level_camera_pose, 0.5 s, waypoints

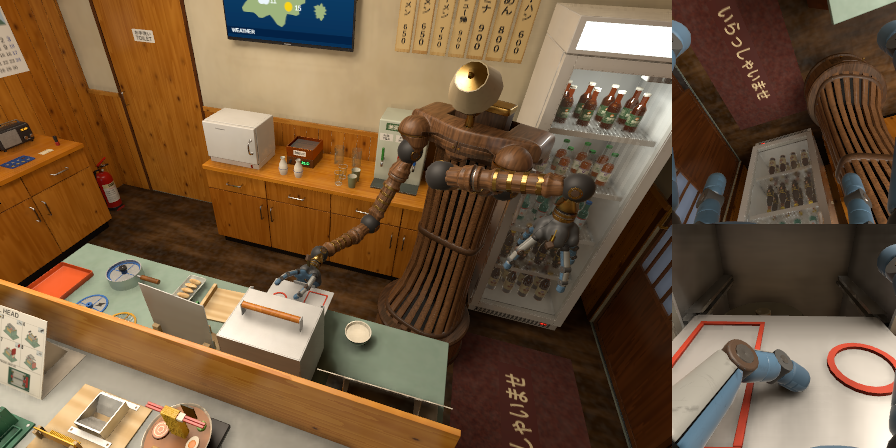R -128 1154 1015, -30 5 -95, -67 70 25, 2, tips 0 17 153, 110 0 179, -6 39 191, -36 8 190. L 686 777 860, 0 100 1, -99 0 -13, 195, tips 0 110 179, 110 0 179, 0 -110 179, -110 0 179. Base. Camera 1319, 2 60 80, 100 -3 0
R468788504470505405433570525002t500500500i500500500m500500500r500500500 L672694465500600501401500487195t500500500i500500500m500500500r500500500 B500500500

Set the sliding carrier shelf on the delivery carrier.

R468788503470505405433570525000t500504495m505493498r505496499
